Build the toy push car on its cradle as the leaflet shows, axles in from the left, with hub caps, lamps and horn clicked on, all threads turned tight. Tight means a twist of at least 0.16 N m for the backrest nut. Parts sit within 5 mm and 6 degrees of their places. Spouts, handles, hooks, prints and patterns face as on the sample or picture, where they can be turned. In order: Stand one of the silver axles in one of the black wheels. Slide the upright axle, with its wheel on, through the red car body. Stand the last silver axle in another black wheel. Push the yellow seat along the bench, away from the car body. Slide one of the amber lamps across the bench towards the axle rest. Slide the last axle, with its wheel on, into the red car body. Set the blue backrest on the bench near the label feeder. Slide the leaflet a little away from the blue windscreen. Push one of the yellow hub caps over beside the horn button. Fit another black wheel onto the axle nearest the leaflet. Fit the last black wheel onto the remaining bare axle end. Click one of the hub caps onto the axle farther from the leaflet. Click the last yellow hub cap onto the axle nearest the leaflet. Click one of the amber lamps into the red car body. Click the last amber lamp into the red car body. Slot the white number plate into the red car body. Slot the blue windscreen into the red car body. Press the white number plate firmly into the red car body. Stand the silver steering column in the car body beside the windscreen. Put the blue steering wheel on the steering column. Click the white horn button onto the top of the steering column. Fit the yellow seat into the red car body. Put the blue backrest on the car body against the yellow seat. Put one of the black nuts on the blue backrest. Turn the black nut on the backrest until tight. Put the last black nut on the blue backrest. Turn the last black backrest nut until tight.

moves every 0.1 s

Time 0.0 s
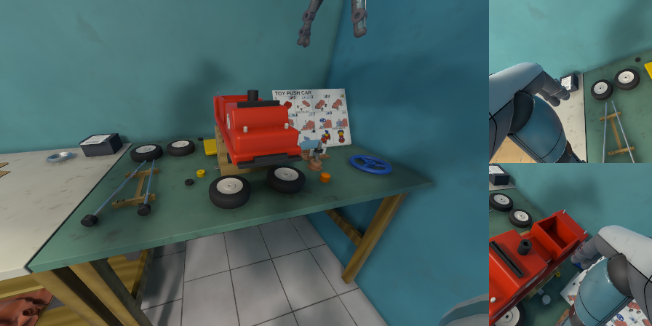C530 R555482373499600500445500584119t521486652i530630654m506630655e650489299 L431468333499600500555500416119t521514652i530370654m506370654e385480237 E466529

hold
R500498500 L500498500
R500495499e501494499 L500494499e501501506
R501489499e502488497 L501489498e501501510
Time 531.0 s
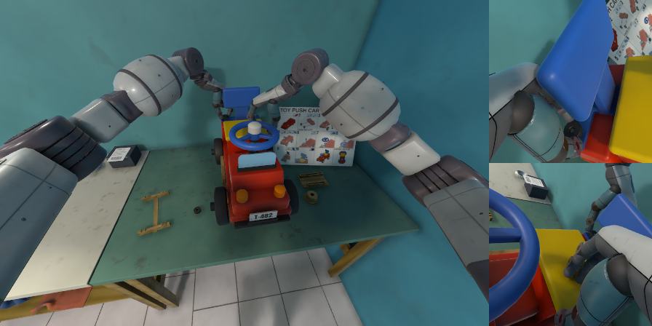C542 R522580394497600502419497559051t521522653i534593655m509594654e625579317 L483586433505600496434501425012t521464653i524418654m509444588e410555320 E491541

Ri499500500 Lt498487497i502515497
Lt497486497i504514496
Lt497486497i505515496
Lt497484497i506515496
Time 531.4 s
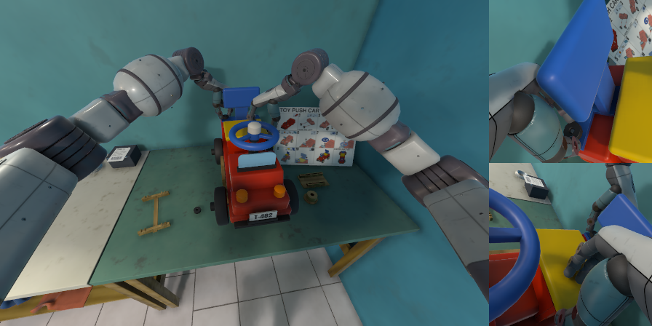C542 R522580394497600502419497559052t521522653i533593654m509595654e625579317 L483586433505600496434501425010t517463653i526420655m509444588e410554320 E491541

Lt497483497i506516496
Rm501499501 Lt498482498i505517496
Lt499482498i503517496
Lt501483498i500517496
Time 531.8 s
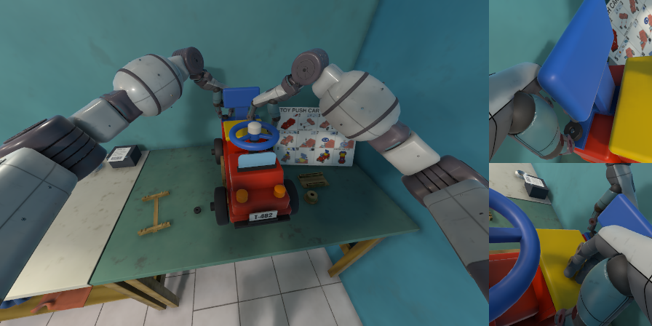C541 R522580394498600502419497559052t521522653i533593654m509595654e625579318 L483585433505600496434500425003t508458653i536424655m509444588e410554320 E491541

Lt496497500i503503500
Ri501500500 Lt496500500i504500500
Lt496503500i505497500
Rm500498501 Lt498504500i502496500
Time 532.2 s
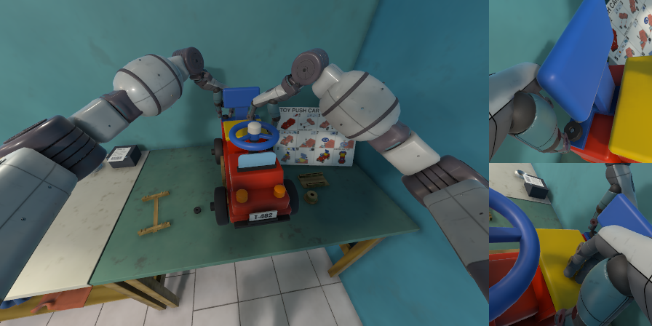C542 R522580394498600502419497559051t521522653i534593654m510595654e625579317 L483586433505600496434500425001t502457653i542426655m509444588e410554320 E491541

Lt504508500i495492500
Lt513510500i487490500
Lt518509500i483491500
Rm499499501 Lt515505499i487496499
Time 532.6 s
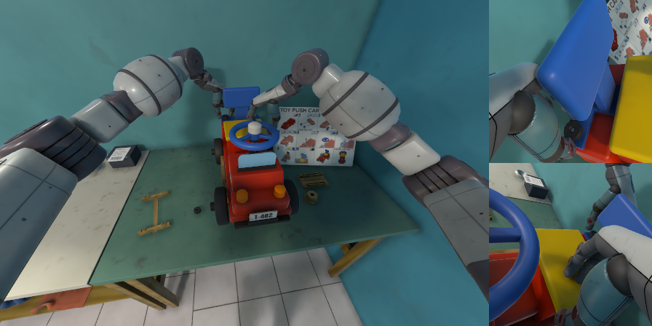C542 R522580394498600502419497559051t521522653i534593654m510594654e625579317 L483586433505600496434500425015t513466653i531416655m509444588e410555320 E491541

Lt509496499i493505499
Ri500501501 Lt504488498i498513498
Lt502484497i501516497
Lt498486497i502515497
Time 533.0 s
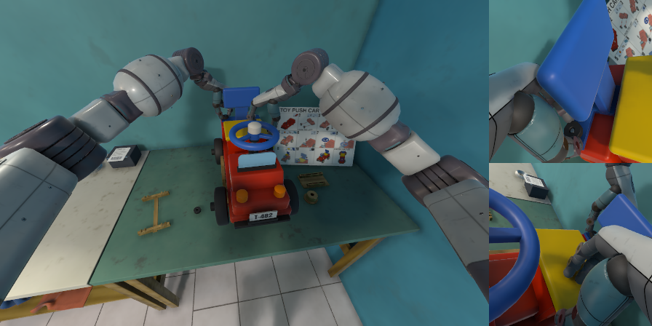C542 R522580394498600502419497559051t521522653i534593655m509594655e625579317 L483586433505600496434501425012t521464653i523419655m509444588e410554320 E491541

Ri500502500 Li503514496
Lt497486497i505515496
Lt496485497i505515496
Lt496484497i506516496
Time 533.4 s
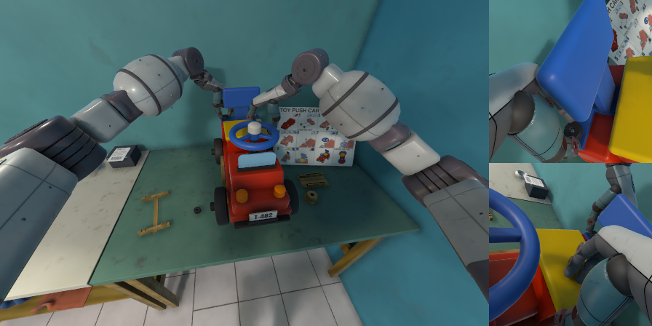C542 R522580394498600502419497559051t521522653i534593654m509594654e625579317 L483586433505600496434501425010t516462653i528420655m509444588e410554320 E491541

Lt497483498i505517496
Rm500498501 Lt499482498i504517496
Lt500482498i501517496
Li499516496
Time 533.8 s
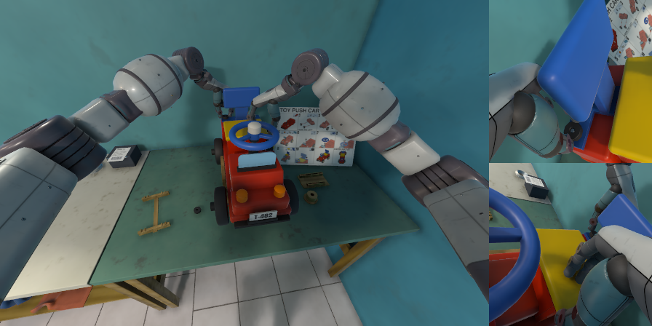C541 R522580394498600502419497559052t521522653i534594654m509595655e625579318 L483585433505600496434500425002t507457653i537425655m509444588e410554320 E491541

Lt496499500i503502500
Ri500502501m500497501 Lt495502500i505498500
Lt496504500i504496500
Lt502507500i499493500
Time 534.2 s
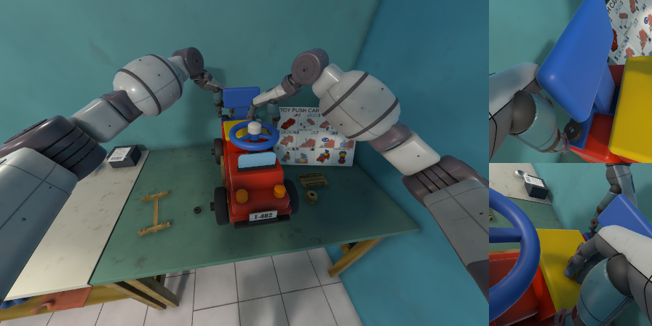C542 R522580394498600502419497559051t521522653i534593655m509594655e625579317 L483586433505600496434500425001t501457653i542426655m509444588e410554320 E491541

Lt510510500i491491500
Lt517510500i484490500
Ri500503500 Lt516508500i484493500
Lt511500499i490501499
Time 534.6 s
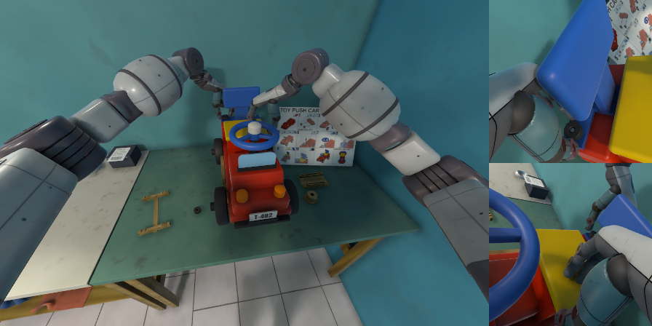C542 R522580394498600502419497559051t521522653i534593655m509594655e625579317 L483586433505600496434501425017t516467653i528415655m509444588e410555320 E491541

Rm500497500 Lt506491498i497510498
Lt503484497i500516497
Lt499486498i502516497
hold
